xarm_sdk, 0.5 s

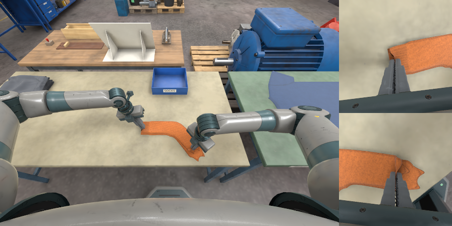R 391 -130 23, 6 4 -100, -81 -58 -7, 3. L 517 159 23, 0 -26 -97, 1 -96 26, 2. Base. Head 0 54. Camera 128 0 704, 58 0 -81, 0 -100 0
right.set_servo_cartesian([390.9, -129.6, 23.4, -176.0, -0.1, -54.3])
right.set_gripper_position(21)
left.set_servo_cartesian([516.5, 158.9, 23.0, 164.8, 0.1, 0.6])
left.set_gripper_position(15)
base.move(0.0, 0.0, 0.0)
head.move(-0.1, 54.3)

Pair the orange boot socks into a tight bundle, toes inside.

right.set_servo_cartesian([380.5, -134.8, 22.7, -178.2, -0.1, -54.3])
right.set_gripper_position(161)
left.set_servo_cartesian([513.5, 162.2, 21.3, 165.0, 0.2, 0.6])
left.set_gripper_position(198)
